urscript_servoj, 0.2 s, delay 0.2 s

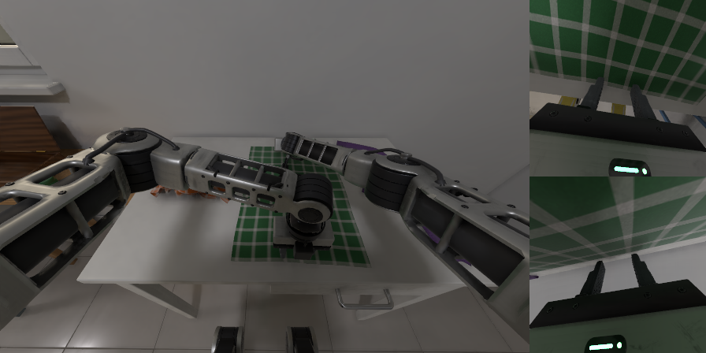R joints 70 5 -90 38 -154 38 71, 737 -94 165, 82 -4 -58, 5 100 0, 48. L joints 79 1 -99 104 77 -84 101, 291 -73 169, 0 0 -100, -5 -100 0, 48. Torso joints 377. Base. Head 0 45. Camera 122 0 594, 71 0 -71, 0 -100 0
servoj([1.2273, 0.0856, -1.5772, 0.6676, -2.6965, 0.6708, 1.2349]) # right
rq_move(144) # right
servoj([1.3785, 0.0247, -1.7238, 1.8139, 1.3468, -1.4642, 1.7702]) # left
rq_move(144) # left
set_torso([0.377])
set_base([0.000, 0.000, 0.0000])
set_head([0.0007, 0.7832])

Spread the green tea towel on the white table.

servoj([1.2349, 0.0479, -1.6755, 0.5917, -2.6503, 0.6114, 1.2825]) # right
rq_move(167) # right
servoj([1.3489, 0.0233, -1.7558, 1.7896, 1.3134, -1.4347, 1.7585]) # left
rq_move(172) # left
set_torso([0.375])
set_base([0.000, 0.000, 0.0003])
set_head([0.0021, 0.7813])
